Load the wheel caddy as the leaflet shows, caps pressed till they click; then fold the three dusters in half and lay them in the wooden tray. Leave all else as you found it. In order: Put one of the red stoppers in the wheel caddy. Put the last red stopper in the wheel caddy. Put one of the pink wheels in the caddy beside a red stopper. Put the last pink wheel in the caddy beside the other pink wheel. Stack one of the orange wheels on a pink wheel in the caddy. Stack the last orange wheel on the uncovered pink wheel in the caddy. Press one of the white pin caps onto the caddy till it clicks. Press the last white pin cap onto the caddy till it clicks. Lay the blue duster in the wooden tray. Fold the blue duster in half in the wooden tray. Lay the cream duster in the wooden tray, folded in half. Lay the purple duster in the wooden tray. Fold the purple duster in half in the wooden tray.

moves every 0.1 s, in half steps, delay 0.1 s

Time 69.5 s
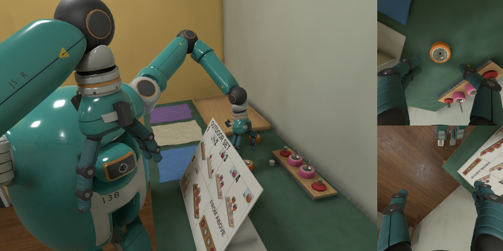C526 R470565341501600500556499583126t500425646i512574647m488574647e421541295 L547648485512598487576500565075t500547646i512454647m488454647e496542527

L500516503t500499500i500501500m500501500
L500528503
L499536501t500500499i500500499m500500499
L500540500t500497500i500503500m500503500
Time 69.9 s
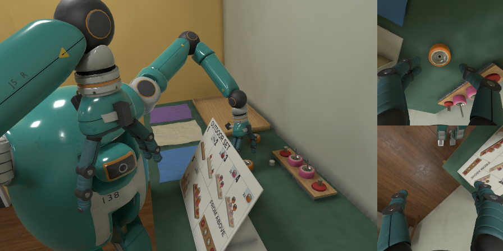C526 R470565341501600500556499583126t500425646i512574647m488574647e421541295 L547653485512598487576500565075t500546646i512455647m488455647e498543527

L500538500
L500534500t500496500i500503500m500503500
L500528500t500498500
L500520500t500497500i500503500m500503500
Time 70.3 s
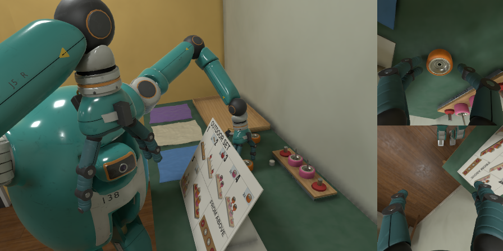C526 R470565341501600500556499583126t500425646i512574647m488574647e421541295 L547660485512598487576500565069t500543645i512457646m488458647e502547526

L500514500t500500501i500501500m500501500
Lt500501500
L500502500t500501500i500499500m500499500
L500500500
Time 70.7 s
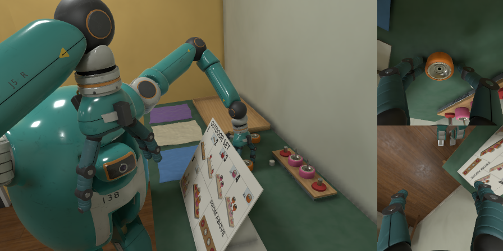C526 R470565341501600500556499583126t500425646i512574647m488574647e421541295 L547663485512598487576500565067t500543646i512459646m488459647e503549525

hold
Lt500496500i500504500m500504500
Lt500495500i500505500m500505500
Lt500495500i500505500
Lt500495500i500505500m500505500
Lt500495500i500505500m500505500
